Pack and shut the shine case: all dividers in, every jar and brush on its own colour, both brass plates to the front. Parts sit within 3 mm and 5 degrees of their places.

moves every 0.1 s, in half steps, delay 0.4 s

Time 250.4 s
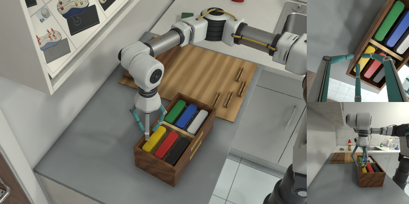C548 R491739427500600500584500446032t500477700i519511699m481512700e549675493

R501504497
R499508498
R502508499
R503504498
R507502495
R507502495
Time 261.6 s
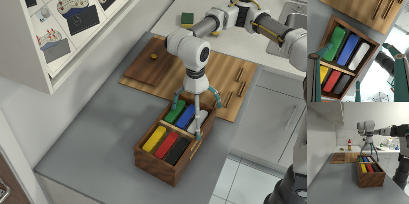C548 R535738443511599493584487447175t500402699i584548699m416549699e578678519

R502500499
R502488499t500503501
R503478501499498496500
R504472502498492497500
R508472509500482500500t500499500
R513476518501470502500t500498499
R514482524502462503500
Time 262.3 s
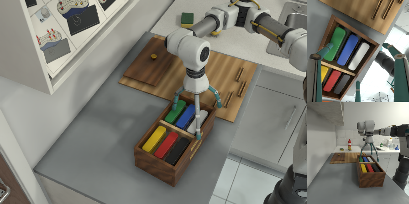C548 R535738443511599493584487447175t500404700i584548699m416549699e578678519

R514488531503456505500
R513494533502452506500
R512496535502452506500e538490520
R511498536502450506500
R506498537502452506500
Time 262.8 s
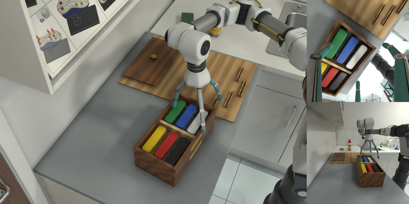C548 R536733446512599494590487459175t500404700i584548699m416549699e579676520

R503500537500452507500
R503500537500452507500
R502502538500450507500
R499504537500450510500
R495506535498452511500
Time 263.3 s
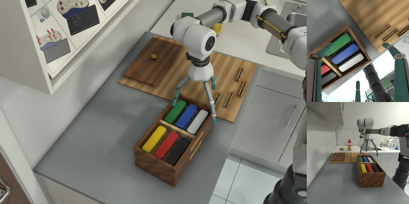C548 R538733454509600499599491492175t500403699i584548699m416549699e586675524

R493508536496452512500
R491510536495454513500
R488514535491454516500
R487518534491456518500
R486522532488456521500
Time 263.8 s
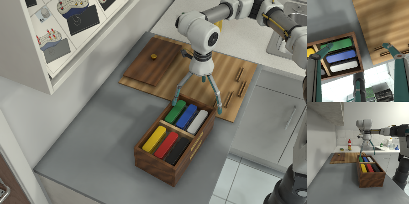C548 R537734463503600500596497527175t500403699i584548699m416549699e594675527

R484526530486458522500
R482530527483460524500
R483534524480462524500
R480536521475464524500
R480538516475468524500
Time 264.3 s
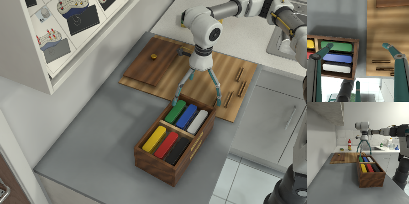C548 R534737470493600493582510556175t500403699i584548699m416549699e607677530

R477542516473472524500
R479542512476476521500
R482536510481482518500
R489526505487490514500
hold
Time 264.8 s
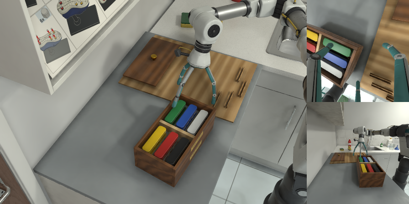C548 R529744474481595475561531573175t500403699i584548699m416549699e622679532

R499504498497498502500
hold
hold
hold
R501504497
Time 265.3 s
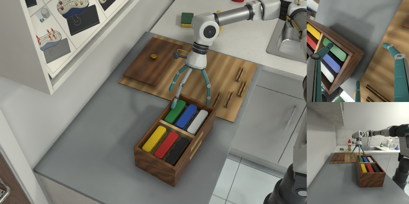C548 R526751475475588461548547574175t500403699i584548699m416549699e628681532

R501510497
R499514498
R501512497
R503508498
R507504495
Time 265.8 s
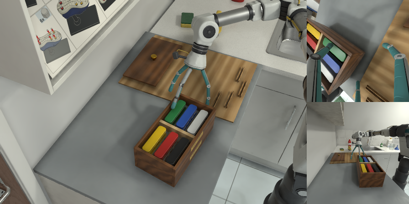C548 R525752475475588460548547574175t500403699i584548699m416549699e628681532

R509502496t500502501
Rt500503501
R507500495t500504501
Rt500505502
Rt500505502
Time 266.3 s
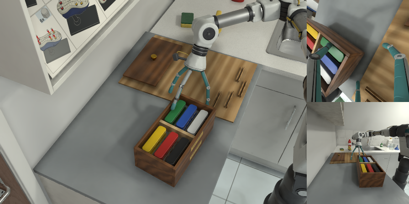C548 R525754475474588460548548574175t500401698i584548699m416549699e628682532

Rt500506502
Rt500506502
R503500498
R503498498t500506502
R505492497503502501500t500506503
R505490494503506501500t500507503
R506490491502514499500
R508494490502518499500
R508496490502520499500t500503501
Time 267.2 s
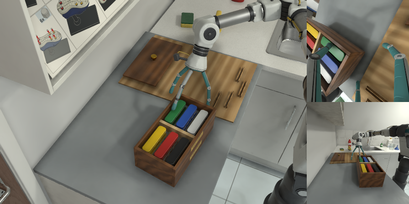C548 R526753475474588459548548574175t500402699i584548699m416549699e629682532

R506498491502516499500
R502500496t500501500
R499504498
R499510498
R499512498t500501500
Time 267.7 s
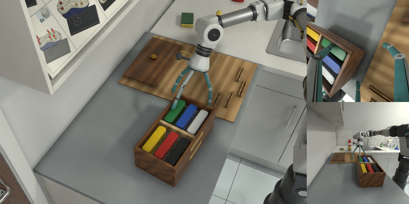C548 R527752474471588462554548569175t500406701i584548699m416549699e631680532

Rt500501500
hold
hold
Rt500504502
Rt500505502
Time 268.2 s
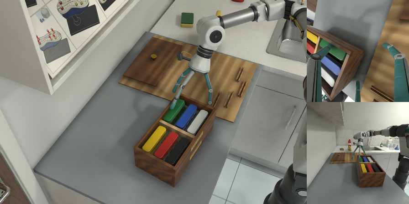C548 R527753474469588463557548567175t500403699i584548699m416549699e631680532

R502500496
R504486495t500506502
R504472495505500497500
R501464497508494494500
R496460501510486493500
R489464505512476492500t500497499e462496502
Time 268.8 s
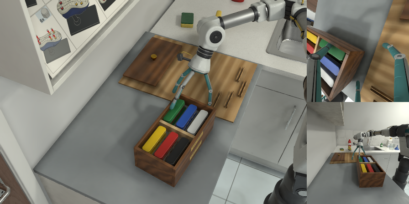C548 R527754474469588463557548567175t500402699i584548699m416549699e632680532

R484468509513468494500
R481474508514462493500t500497499
R480478506515460494500
R476480504517458493500
R476480504518458495500
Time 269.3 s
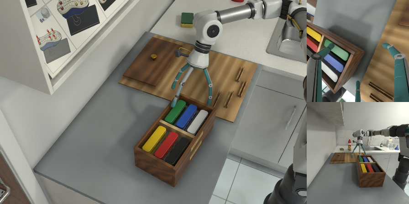C548 R526747475475591466553542574175t500406700i584548699m416549699e628680532

R475480503518458495500
R474480501517458496500
R473482499517458496500
R472482498518456497500
R474484494519456499500
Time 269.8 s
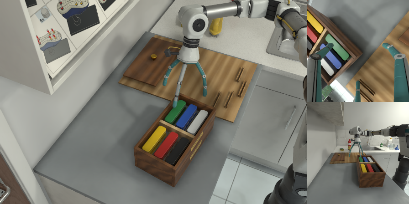C548 R522744477489595471530532590175t500404700i584548699m416549699e614681531

R473484489518456502500
R473484485518458502500
R471484483518458505500e450484484
R472484481518456505500
R473484482518456505500
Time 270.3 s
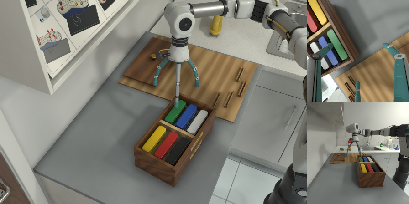C548 R517741478498598480501520598175t500404700i584548699m416549699e600680528

R475484481519456504500
R474484479519456504500
R476486475518456505500
R479486473515456507500
R481488469513456508500
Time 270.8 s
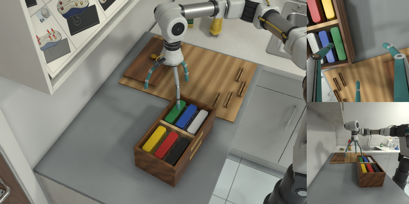C548 R511738476500600492470507595175t500404700i584548699m416549699e589677525

R482488466514456510500
R482492466514456510500
R483494465512456511500
R486496469511458509500
R488498469508462509500
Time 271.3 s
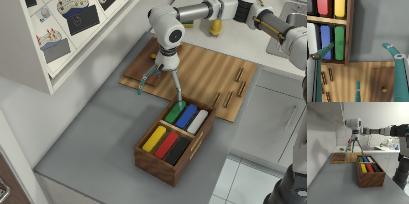C548 R506736472497600503442496581175t500404700i584548699m416549699e581675521

R490500475507468507500
R494502480505476504500
hold
R500500493501494502500
hold
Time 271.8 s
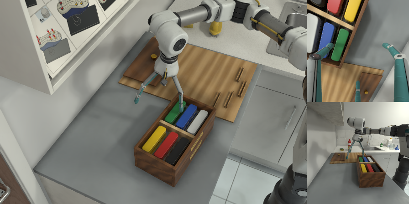C548 R502735467488599509422485560175t500404700i584548699m416549699e576674519

hold
hold
R508492494497500495500
R514486493493500490500t500503500i497498500m503498500
R524482500491502487500t500508500i492495500m508495500
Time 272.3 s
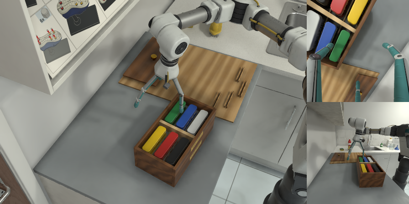C548 R501736465486599510417483553175t500404700i584548699m416549699e575674518

R532480514491504487500t500512500i489494500m511493500
R545486547493508490500t500511500i489494500m511494500
R555492579497512495500t500511500i489494500m511494500
R563498602498516497500t500511500i489494500m511494500
R568502613496518498500t500511500i489494500m511494500
R568506616496520498500t500511500i489494500m511494500
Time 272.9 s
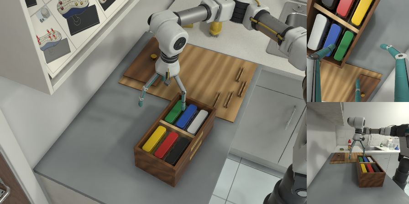C548 R505734465492600505417490554161t500413700i575543699m425543699e577674519

R568512616499520498500t500511500i489494500m511494500
R565516618499518498500t500511500i489494500m511493500e609496527
R557520621499520498500t500511500i489494500m511493500e601498520
R538524625498520497500t500511500i489494500m511494500e577498513
R512526626498522497500t500511500i490494500m511494500
